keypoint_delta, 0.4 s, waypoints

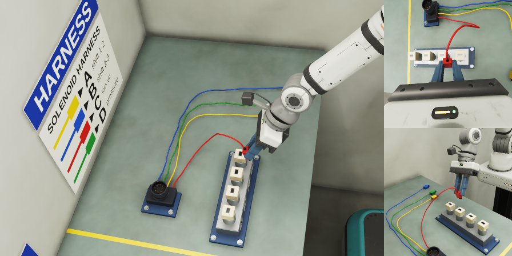R 22 1066 708, -51 86 -8, 14 17 98, 19. Camera 1210, -9 80 59, 99 12 0

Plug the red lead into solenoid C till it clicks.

R497529454453468559450458522
